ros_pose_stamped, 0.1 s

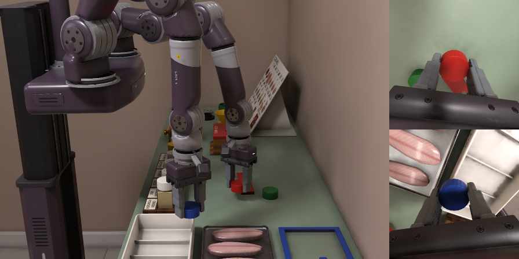R 293 -304 111, -1 0 -100, -83 -56 0, 45. L 424 -36 49, 0 0 -100, -81 59 0, 45. Base. Camera 356 -1360 649, -4 95 -31, 100 3 -3
right_pose: {position: {x: 0.2933, y: -0.3041, z: 0.1107}, orientation: {x: -0.884, y: 0.467, z: 0.004, w: 0.001}}
right_gripper: {position: 0.0454}
left_pose: {position: {x: 0.4236, y: -0.0363, z: 0.0487}, orientation: {x: 0.452, y: -0.892, z: 0.001, w: 0.001}}
left_gripper: {position: 0.0453}
base: {forward: 0.0000, left: 0.0000, turn_left: 0.000}

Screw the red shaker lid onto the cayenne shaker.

right_pose: {position: {x: 0.2802, y: -0.2576, z: 0.1237}, orientation: {x: -0.930, y: 0.368, z: 0.005, w: 0.001}}
right_gripper: {position: 0.0355}
left_pose: {position: {x: 0.3976, y: -0.0031, z: 0.0828}, orientation: {x: 0.561, y: -0.828, z: -0.004, w: 0.001}}
left_gripper: {position: 0.0354}
base: {forward: 0.0000, left: -0.0001, turn_left: 0.000}
